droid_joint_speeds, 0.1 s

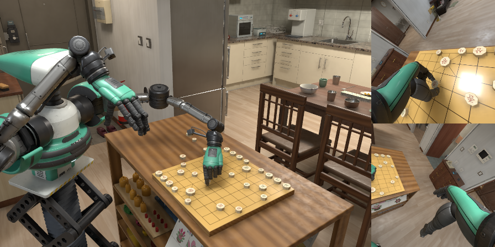R joints 120 46 -64 99 -97 107 -129, 466 -171 428, 0 0 -100, 100 0 0, 96, tips 15 -12 123, 21 106 124, 4 106 125, -13 107 122, -28 104 102. L joints 97 44 -102 69 130 -60 -68, 584 190 52, 0 -2 -100, -19 98 -2, 8, tips 15 -32 124, 15 -66 125, 7 -45 62, -10 -43 56, -22 -41 51. Torso joints 253. Base. Camera 892 -798 751, -35 85 -40, 93 37 -2

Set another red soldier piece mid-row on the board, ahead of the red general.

[0.00, 0.00, 0.00, 0.00, 0.00, 0.00, 0.00, 0.00, 0.000, 0.000, 0.000, 0.000, 0.000, 0.000, 0.000, 0.000, 0.000, 0.000, 0.000, 0.000, 0.000, 0.000, 0.000, -0.05, -0.02, 0.01, -0.04, 0.00, 0.02, -0.04, 1.00, 0.000, 0.000, 0.000, 0.000, 0.000, 0.000, 0.000, 0.000, 0.000, 0.000, 0.000, 0.000, 0.000, 0.000, 0.000, 0.000, 0.000, 0.000, 0.00]
